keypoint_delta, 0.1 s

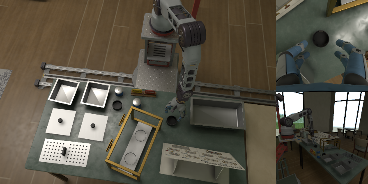R 228 1519 622, -14 97 -18, -79 0 61, 76, tips 18 -46 147, 18 46 146, -18 45 146, -18 -46 146. Base. Camera 1607, 0 89 46, 100 0 0

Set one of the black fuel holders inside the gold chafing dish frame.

R495511489504500498497500504t500500500i500500500m500500500
